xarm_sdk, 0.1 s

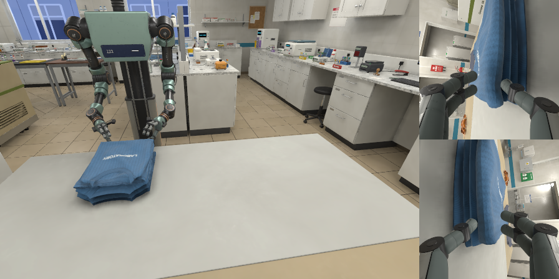R 403 -101 895, 83 50 -27, 31 0 95, 34, tips 0 -26 146, 12 25 147, -12 25 147. L 410 103 896, 82 -50 -27, -31 0 -95, 35, tips 0 26 146, 12 -25 147, -12 -25 147. Base. Camera 1427 302 1412, -87 12 -48, 14 99 -1
right.set_servo_cartesian([403.3, -101.1, 895.0, 105.6, -8.7, 118.6])
right.set_gripper_position(231)
right.move_thumb(0.0, -26.3, 145.8)
right.move_index(11.5, 25.1, 146.8)
right.move_middle(-11.5, 25.1, 146.5)
left.set_servo_cartesian([410.1, 102.7, 896.4, -105.7, -8.9, -119.0])
left.set_gripper_position(233)
left.move_thumb(0.0, 26.2, 145.8)
left.move_index(11.5, -25.5, 146.7)
left.move_middle(-11.5, -25.5, 146.7)
base.move(0.0, 0.0, 0.0)

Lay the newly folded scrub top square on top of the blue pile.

right.set_servo_cartesian([402.9, -101.2, 898.2, 105.8, -8.8, 118.5])
right.set_gripper_position(241)
right.move_thumb(0.0, -27.9, 145.8)
right.move_index(11.5, 26.7, 146.8)
right.move_middle(-11.5, 26.7, 146.5)
left.set_servo_cartesian([409.2, 102.7, 899.5, -105.7, -8.9, -119.0])
left.set_gripper_position(243)
left.move_thumb(0.0, 27.8, 145.8)
left.move_index(11.5, -27.0, 146.7)
left.move_middle(-11.5, -27.1, 146.7)
base.move(0.2, 0.0, 0.0)
